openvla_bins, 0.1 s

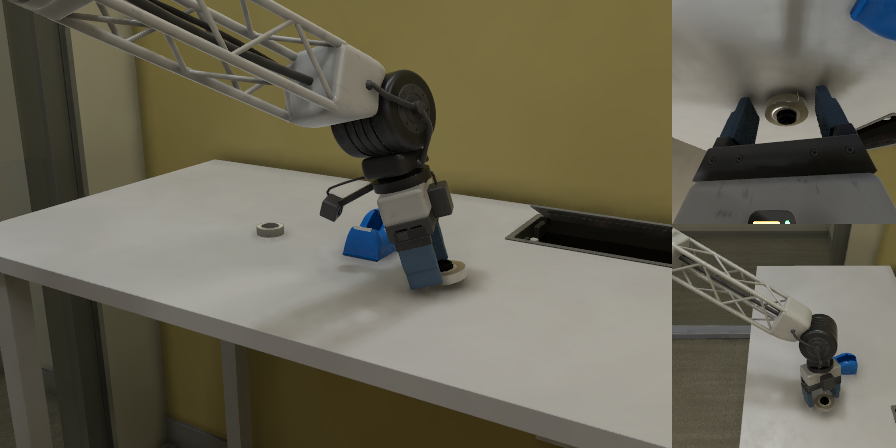R 111 49 938, 30 93 23, 21 -30 93, 70. Camera 352, -2 -95 -30

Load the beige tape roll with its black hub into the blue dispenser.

128 129 128 128 129 128 161
